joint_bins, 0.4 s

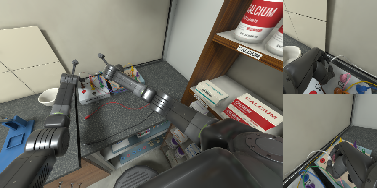R joints 57 2 -46 58 -7 -70 118, 724 -78 106, 62 33 -71, 47 -88 0, 2, tips 17 34 106, 19 58 108, 6 45 64, -10 43 57, -22 42 51. L joints 56 -1 -16 43 -11 -48 85, 767 147 73, 52 -41 -75, -63 -78 -1, 2, tips 18 -34 106, 18 -57 108, 6 -45 63, -10 -43 57, -22 -42 51. Torso joints 380. Base. Camera 68 -29 571, 62 -25 -74, -37 -93 0

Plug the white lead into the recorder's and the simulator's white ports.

138 113 117 102 117 111 162 0 128 128 128 128 128 128 128 128 128 128 128 128 128 128 128 128 128 128 128 128 128 128 0 128 128 128 128 128 128 128 128 128 128 128 128 128 128 128 128 128 128 128
